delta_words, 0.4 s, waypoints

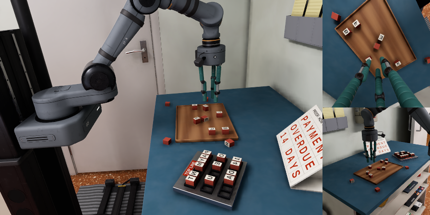R 166 336 842, 0 100 0, -100 0 -6, 34. Base. Camera 424, -4 39 92, 100 9 0

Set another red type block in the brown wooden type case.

R left 1 down 16 away 167 cw 18 B500500500
